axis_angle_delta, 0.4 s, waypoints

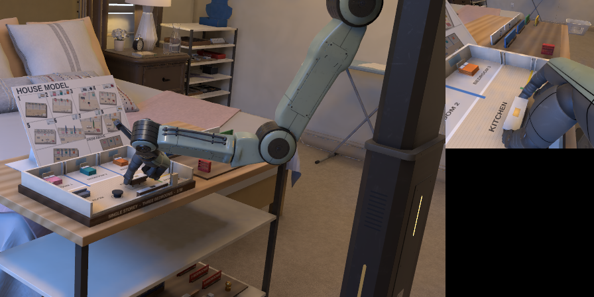R 577 224 54, 52 1 -85, 3 -100 0, 37, tips 20 18 148, 20 93 150, 8 54 76, -13 52 68. Base. Camera -541 1330 658, 57 -77 -30, -78 -61 10

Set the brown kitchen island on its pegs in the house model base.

position: 0.1 0.0 -0.8; gripper: 2.2; thumb: 0.1 1.6 -0.2; index: 0.2 -1.5 -0.2; middle: 0.0 0.0 0.0; ring: 0.0 -0.1 0.0
base: 0.0 0.0 0.0
